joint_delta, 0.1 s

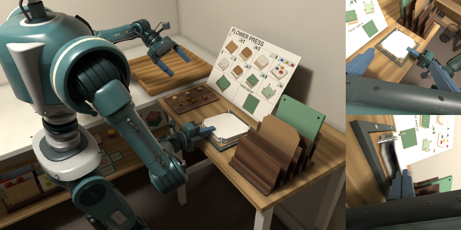R joints 14 30 -70 89 113 69 22, 468 -177 36, 98 -17 -11, 11 -1 99, 0. L joints 52 36 -58 112 -108 55 -10, 461 -8 258, 25 -75 -62, -95 -32 -1, 110. Torso joints 488. Base. Camera -162 -832 793, 46 66 -60, 78 -62 -9

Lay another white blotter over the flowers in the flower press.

R500500500500500500500499
